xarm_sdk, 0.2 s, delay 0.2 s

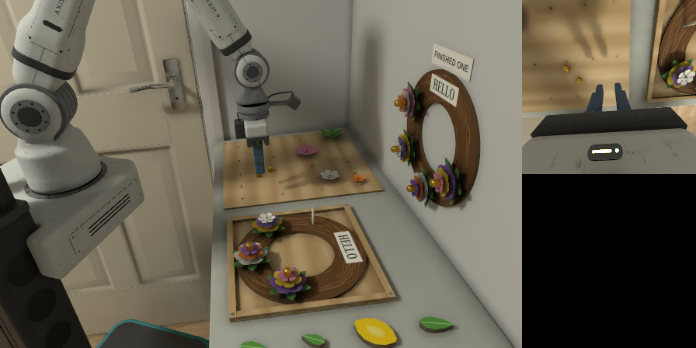R 258 -365 72, -1 -1 -100, -91 -41 1, 21. Base. Camera -473 -663 499, 81 33 -50, 33 -94 -8
arm.set_servo_cartesian([258.4, -364.6, 72.0, 179.4, -0.3, -65.6])
arm.set_gripper_position(162)
base.move(0.0, 0.0, 0.0)

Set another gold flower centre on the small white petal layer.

arm.set_servo_cartesian([319.2, -337.3, 48.0, 179.7, -0.3, -65.6])
base.move(0.2, 0.0, 0.0)
